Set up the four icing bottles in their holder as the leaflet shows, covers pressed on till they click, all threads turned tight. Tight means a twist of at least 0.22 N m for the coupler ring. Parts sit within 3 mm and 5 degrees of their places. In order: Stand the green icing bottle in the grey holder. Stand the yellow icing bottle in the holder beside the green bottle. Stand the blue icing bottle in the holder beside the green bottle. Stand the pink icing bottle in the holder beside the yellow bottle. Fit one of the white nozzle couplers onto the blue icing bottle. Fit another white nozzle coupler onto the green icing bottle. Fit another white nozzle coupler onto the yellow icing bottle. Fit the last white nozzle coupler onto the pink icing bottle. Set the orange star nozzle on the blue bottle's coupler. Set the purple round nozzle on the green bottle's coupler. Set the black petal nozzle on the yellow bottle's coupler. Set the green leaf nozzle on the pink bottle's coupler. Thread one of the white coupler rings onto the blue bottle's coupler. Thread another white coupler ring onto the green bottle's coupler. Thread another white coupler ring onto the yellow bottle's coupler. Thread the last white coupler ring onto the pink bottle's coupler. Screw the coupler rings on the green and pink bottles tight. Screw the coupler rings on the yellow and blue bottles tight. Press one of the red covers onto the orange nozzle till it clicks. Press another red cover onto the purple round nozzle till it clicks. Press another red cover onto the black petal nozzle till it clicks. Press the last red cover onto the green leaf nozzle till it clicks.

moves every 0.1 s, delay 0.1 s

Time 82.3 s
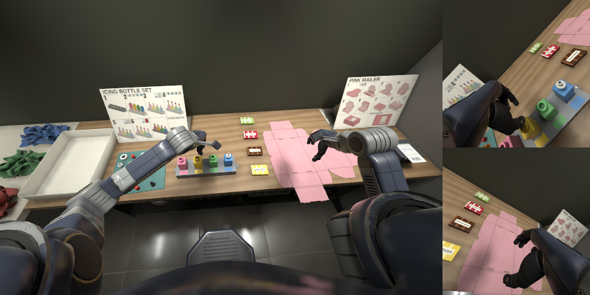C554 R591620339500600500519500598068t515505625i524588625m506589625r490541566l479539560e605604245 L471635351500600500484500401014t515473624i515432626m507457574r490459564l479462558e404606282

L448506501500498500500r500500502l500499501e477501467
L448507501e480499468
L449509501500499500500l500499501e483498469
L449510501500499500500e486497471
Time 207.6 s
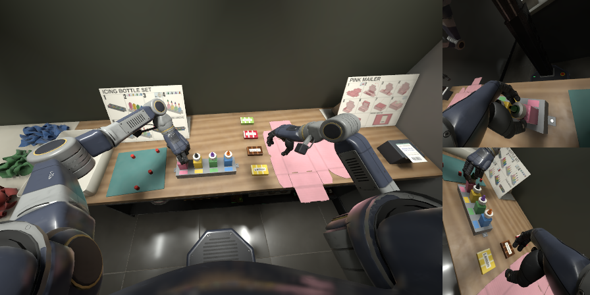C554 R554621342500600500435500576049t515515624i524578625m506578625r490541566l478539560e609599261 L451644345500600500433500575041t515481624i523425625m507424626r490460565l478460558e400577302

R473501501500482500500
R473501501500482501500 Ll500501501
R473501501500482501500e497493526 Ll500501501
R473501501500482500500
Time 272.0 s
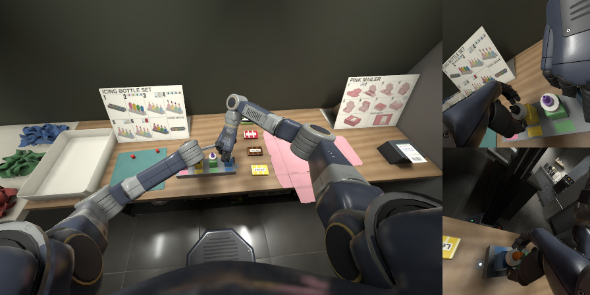C555 R507644349500600500462500407042t515518624i524575626m506575626r490540566l479539560e565584320 L470644346501600500533500406041t516481624i524425626m506425626r490460566l479461560e411610283

R500500499500500500500
hold
hold
hold
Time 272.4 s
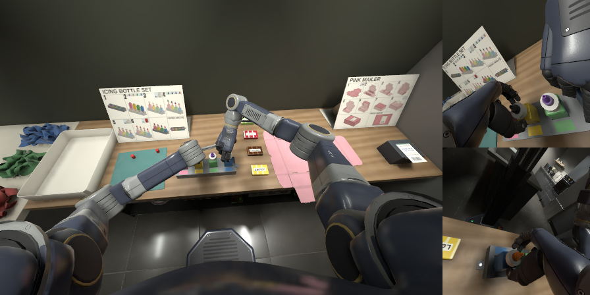C554 R507644349500600500462500407042t515518624i524575626m506575626r490540566l479539560e565584320 L470644346500600500533500406041t516481624i524425626m506425626r490460566l479461560e411610283

R501500499501501500500t500505500i500494500m500494500 Lt499495500i500506500m500506500
R501500499501502500500 L500500499500502500500
R501500498500502500500t500505500i500493500m500494500 Lt500495500i500506500m500506500
R500499499500506500500t500504500i499495500m500494499e504499500 L500500499500506500500t500496500i500505500m500505500e494496501
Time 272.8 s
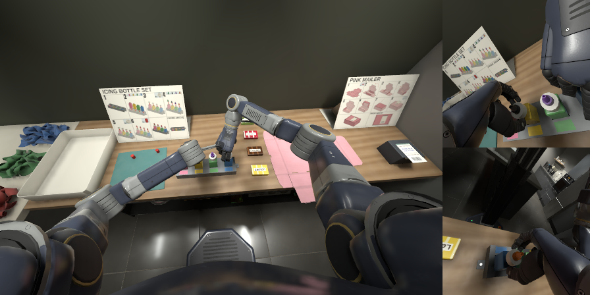C554 R507645349500600500461500408033t515523624i524570626m506570626r490540566l479539560e565584320 L470645346500600500531500405032t515477624i524430626m506430626r490460566l479461560e410610283

R500499499500524500500t500504500m500499499 L500500499500525500500t501494499i500504499m500503499
R501500499501544500500t501506499i499496499m500496499e538516480 L500500499499544500500t501482495i499509497m499509496r500500498l500500498e462480487
R501500499501552500500t503517495i499491497m500491496r500500497l500500498 L501499498500551500500t502470489i498514495m499513494r500500497l501500497
R501500499500552500500t504524492i498488496m500487495e539519469 L501499498500552500500t501473491i498512496m500512495e462462497
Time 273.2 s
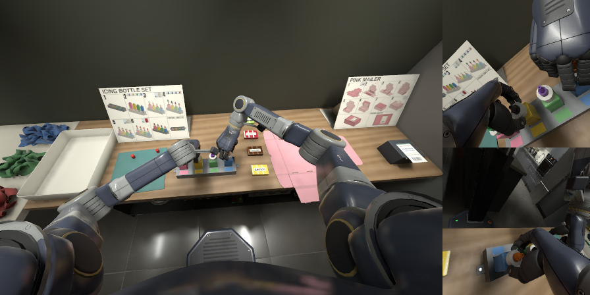C554 R507645349501600501424501435029t514524625i524567626m506569626r490540566l479539560e580590312 L470645346499600499486499401027t516475624i524433625m506433625r490460565l478461559e397602279

R501499499500547501500t503521494m500489496r500500497l501500497 L500500498500548499500i498514496m500513495r500500497l501499497
R500499499500541501500t503522494i498488497m499488497r500500497l501501497 L500500499500542499500r500500497
R500499499500539500500t503521494 L500499499500539499500t501476493i499513497m500512496l500500498
R501500499500538500500m499489496r500500497l500500498e515508480 L500499499500538499500t500478493i499512497m500511496r500500497l500500498
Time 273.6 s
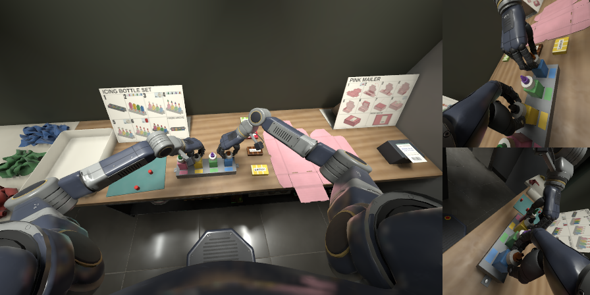C554 R507645349501600500400501491027t514525624i524567625m506567625r490540562l479539556e589595302 L470645346499600500431499428026t516474624i524433625m506433625r490460561l479460555e389589282

R501500499500538500500t503519495i499489497m500490496r500500497l500500498 L500499500500537499500t500479493i498511497l500500498
R500499499500535500500t503517496i499491498m500492497l500500498 L500499499500535499500t500482495i498510498m500509497r500499497l500499498
R500499499500526500500t502516496r500501497l500501498 L501499499500527499500t500483495l500499498
R500499499500518500500t502515496m500493497l500501498 L501499499500519500500i499509497m500508497
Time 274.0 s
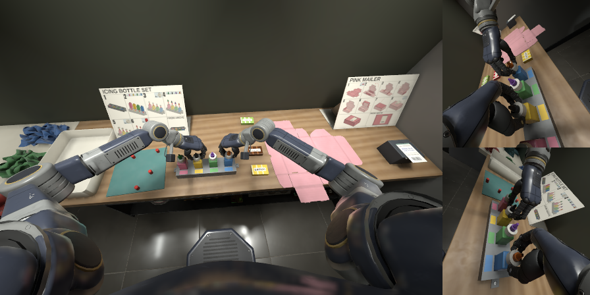C554 R507645349500600499413501550027t514525624i524566626m506567626r491540559l479540553e594601293 L470645346500600500402500480027t516474624i524432626m506433625r490459558l479459553e391584289

R500499499500516500500t502514497i499492498r499501498 L501499499500516500500t499484496i499509498r499499499l500499499
R500499499501515500500i499493498m500494498r499501499l500501499 L500499499500515500500l500499499
R500499498501515499500t502514497l500501499 L500499498500515500500t499483495r500499499
R501499499500515499500t502513497r500502499 L500499499501515500500t500483495r500499499e509496512
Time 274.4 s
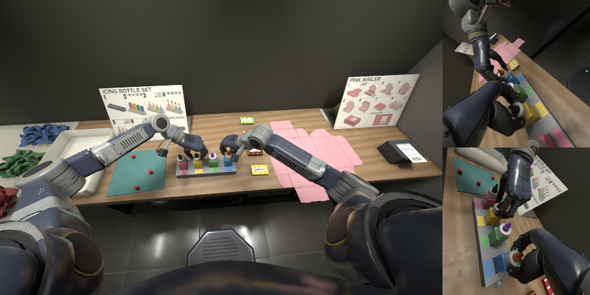C554 R507645349500600500426500567027t514524624i525566626m506567625r490541557l479541552e592604290 L470645346500600500400500501027t515475624i524433626m506433625r490458557l478458551e394585292

R500500499500519500500 L500499499500519500500
R500500499500533500500t503513497e479518496 L500499499500533501500
R500499499500547500500 L500499499500547501500
R500499499500554500500e458519506 L500499499500553500500e545486537
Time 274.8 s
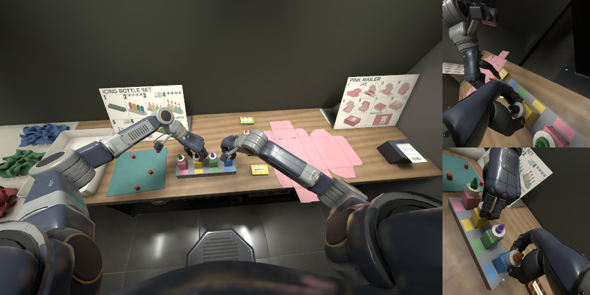C554 R507645349500600499462501593028t514524624i525566626m506567626r490543556l478542551e582613288 L470645346500600500411500545027t515475624i524433626m506433625r490458556l478458551e405582303

R500499499501550500500 L501499499500549500500
R500499498501529499500 L501499499500529500500
R500499498500509499500 L500499499
hold
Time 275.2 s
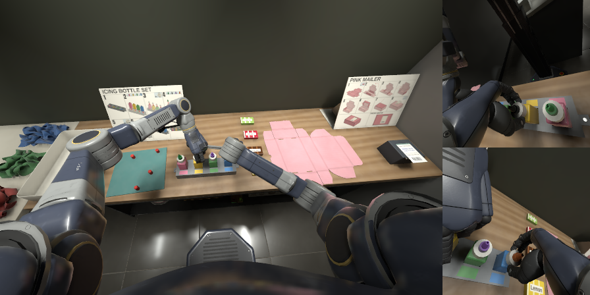C555 R507645349499600499518501598028t515524624i525566626m506567626r490543556l478542551e571616290 L470645346501600499448501586027t515475624i524433626m506433625r490458556l478458551e416578311

hold
Lt500485496m501507498r500499500
Rt501507499i499497499m500497499 Lt500493499i499504499m500504499
R501499499500495500500t500499500i500501500m500501500 L500499499501495500500t500501500i500499500m499500500r500501500
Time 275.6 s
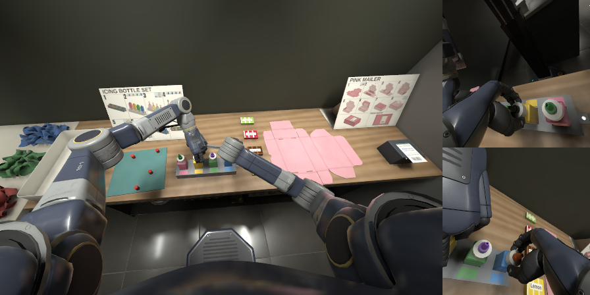C554 R507645349500600499518501598028t515524624i525566626m506567626r490543556l478542551e571616290 L470645346500600500448500586027t515475624i524433626m506432625r490457556l478458551e416578311

R500500499500475500500t500498500i500502500m500502500e521495494 L500499498501476500500t500501500i500498500m499499500r500501500e479504488
R500500499500455500500t500497500i500503500m500503500 L500500498500456500500t500502500i500497500m500497500
R500499498500447500500t500497500i500504500m500504500e542481496 L500500498500447500500t500503500i500496500m500496500e458513466
R500499498500446500500t500495500i500507500m500506500r500498502l500499502 L500499499500446500500t501505500i500494500m500494500r500501502l500501502
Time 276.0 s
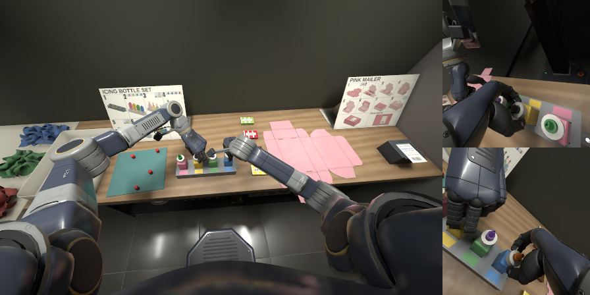C554 R507645349501600499462501593035t515521625i524570626m506571626r490543556l478542551e584611288 L470645346499600500411499545034t514478624i524429626m505429626r490458556l478458551e403582301

R501500499500449501500t500497500r500499504l500499503 L500499499500449500500t501504500m501496500r500501504l500501503e466508465
R501500499500452501500t500499500i499503500r500497505l501497504 L500499499501452499500t501502500l501502506
R501499500500455501500r500499506l501499505 L500500499501456500500i499500500r500501506l500501504e478498475
R500498499499458501500r500500504 L500500498500458500500l500500503e486499482
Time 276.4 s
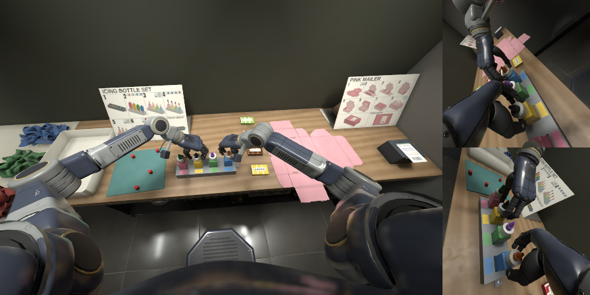C554 R507645349502600500414502551042t515518625i524575626m506575626r490540560l479539555e593601293 L470644346499600500402499481041t515481624i524425626m506426626r490459560l478460555e392584290

R500498499499460501500r500501503l500500503 L501499498500460499500r500500504l500500502e495518479
R500499499500459501500r500500502 L502499498500460499500r500500502e505535477
R500499499500459501500r500500502l500500502 L500499499500459500500r500500502
R500499499500458501500 L500499500500458501500l501500501
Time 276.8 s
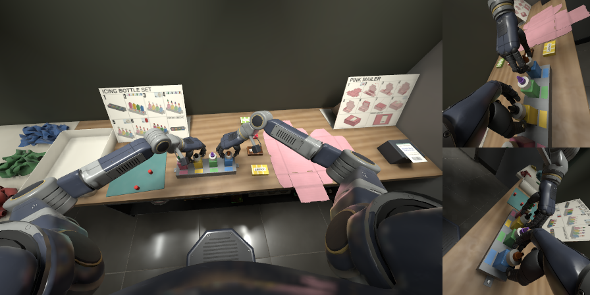C554 R508645349501600500400501490042t515518625i524575626m506575626r490541565l479539558e591593302 L470644346500600499431500428041t515481624i523425626m506425626r490460565l478460558e389591281

R500499500500453500500r500500501 L500500500500452501500
R500499500500448500500 L500500500501447501500l500501501
R500499499500446500500e451479531 L499500499501445501500l500501501
R500499499500452500500 L499500498500452501500
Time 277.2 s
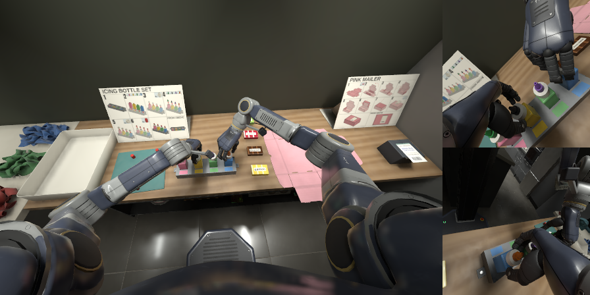C554 R507645349500600500441500419042t515518625i524575626m506575626r490541566l479539560e572585318 L470644346501600500509500400041t515481624i523425626m506425626r490460566l478461559e406609279

R500499499500473500500 L500501497499473501500
L500501497499491501500
hold
hold
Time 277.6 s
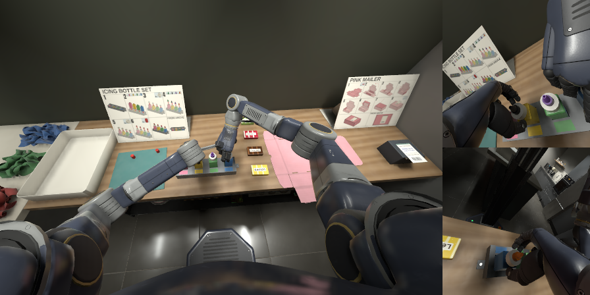C554 R507644349500600500462500407042t515518625i524575626m506575626r490541566l479539560e565583321 L470644346501600500533500406041t515481624i523425626m506425626r490460566l479461560e412612281

hold
hold
L499500500
hold
L500500499
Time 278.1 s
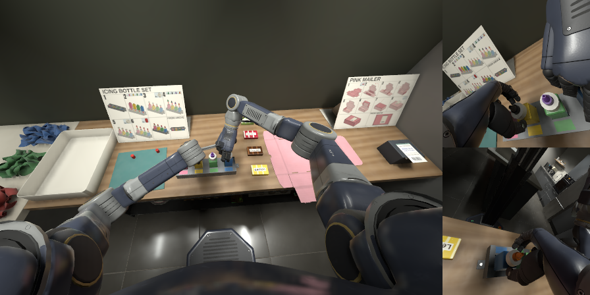C555 R507645349500600500462500408042t515518625i524575626m506575626r490541566l479539560e565583321 L470645346500600500533500406041t515481624i523425626m506425626r490460566l479461560e412612281

hold
hold
Rt500502500i500497500m501498500 L500499498500501500500t500498500i500503500m500502500
R500500499500501500500t500505500i500494500m501494500 L501499498500502500500t500495500i500506500m500506500
R500500499500502500500t500505500i500494500 L501499499501502500500i500506500
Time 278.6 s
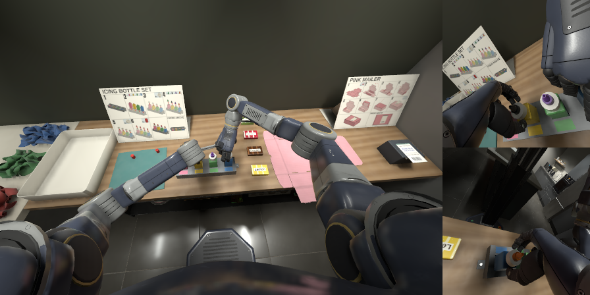C554 R507645349500600500461500408038t515520625i524572626m507573626r490541566l479539560e565583321 L470645346500600500531500405037t515480624i523428626m506428626r490460566l479461560e412612281

R500500499500506500500t500505500i500494500m500494500 L500499499501506500500t500496500i500507500m500506500
R500500498500525500500t500505500i500498500m500495500e521506492 L500500499500525500500t500496500m500504500e477490493
R501500498500544500500t500501499i500498499m500498499 L500500499499544500500t500489498i500507498m500506498r500500499l500500499
R501499499500552500500t502513497i499493498m499494497r500500499l500500499 L500500498500552500500t501476493i499512496m499510496r500500497l501500497e457471490
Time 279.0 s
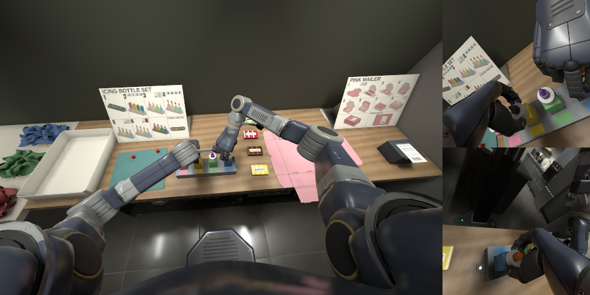C555 R507645349500600500438500421031t514523625i524569626m507569626r490541566l479539560e570584319 L470645346500600500505500400030t516477625i524433626m506433626r490460566l479461560e408610280

R501499499500553500500t503523493i498488496m499488495r500500497l500500497 L501500498500554500500t502471490i498514495m499512494
R500499499500549500500t504529490i498486496m499486494l501500497e534515470 L500499498500549500500t501475492i498512496m500511496r500500497l501499497
R500499500501543500500r500500497 L499499499500543499500i498514496m500512496r500500497l501500497
R500499499501540500500t504527491m499486495r500500497l501501498 L499499499500540499500t501477493i498514496m500511496r500500497l500500498
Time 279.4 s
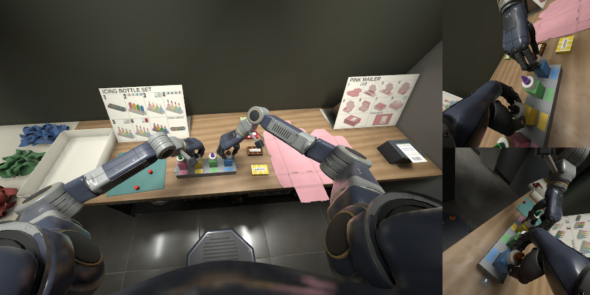C554 R507645349501600500400501493027t515526624i524567625m506568625r490541563l479539557e590593303 L470645346499600500429499429026t516475624i524433625m506433625r490460562l479460556e389591281

R500499498500540500500t503526492l500500498e510521473 L499499499500539499500t501479494i498513497m500511496r500500497l500500498
R500499498500539500500t503524492r500500497l500500498 L500499500500539499500t500481495i498512497m500510497r500500497l500500498
R500499499500540500500t503523493i499488497m500488496l500500498 L500499500500541499500t500482495i499511497m500509497l500499498
R500500499500544500500t503521494i499489497r500501497l500501498 L500499499500545500500t499483495m500508497r500499498l500499498
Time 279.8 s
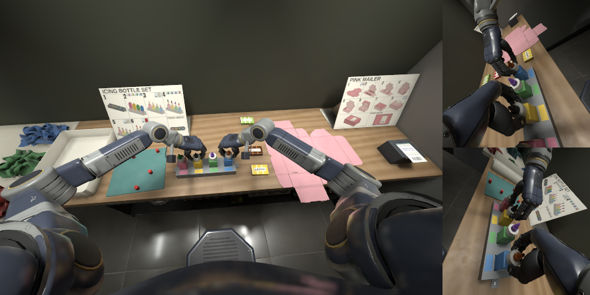C554 R507645349501600499414501551027t514526624i524566625m505568625r490540560l479540554e593601293 L470645346500600501402500482027t516475624i524433626m506433625r491460558l479460553e391586288

R500499499501548500500t503519495i499490498m501490497l500501498 L501499499499548500500t499485496i499509497
R500499500501551500500t503517496i498491498r499501498l500501498 L501499499499551500500i498509498m500507498l500499499e534490537
R500499500500553500500t503517496i498492498m500491497r499501498 L500499499500553500500r499499499
R501499499500554499500t503516496i498493498m499492497l500501499 L500499499500554500500t500484496l500499499e545483538
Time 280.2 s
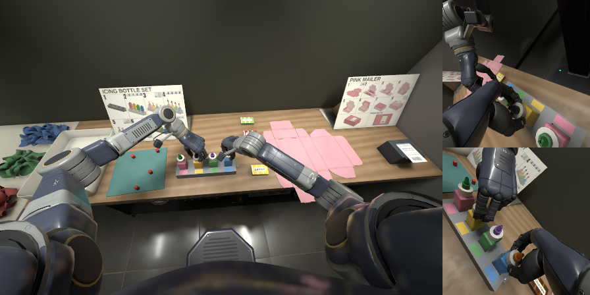C554 R507645349499600499473501596028t514525624i524566625m507568626r490542557l478541552e581614286 L470645346500600500417500556027t516475624i524433626m506433625r490459557l478459551e405583303

R501499499500548499500t503515496i499494498r500501499 L500499499500547500500t500485496r499499499
R500500499501528499500m500493497r500501499 L500499500500527500500
R500500498i499493498 L500499499
Rt502517496i499492498m500492497 Lr500498499
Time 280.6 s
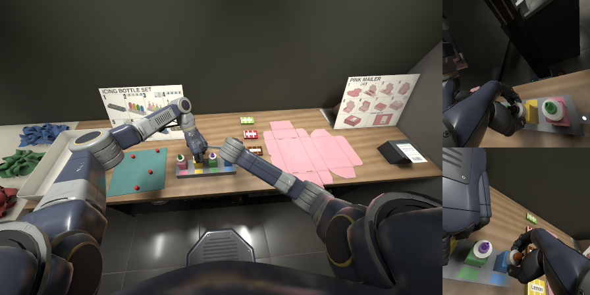C555 R507645349499600500518500598028t515525624i524567625m506568625r490543556l478542551e571617289 L470645346501600499449501586027t516475624i524433626m506433626r490458556l478458551e417579310

Rt502519495i498491498m500490497
Rt502520494m500490496
Rt502518496m500491497 Lt499487497i499508498m500507498
Rt501508499i500496499m500496499 Lt500494499i500504499m500503499
R501499499500498500500t500499500i501500500m499500500 L500499499501498500500t500501500i500499500m500499500
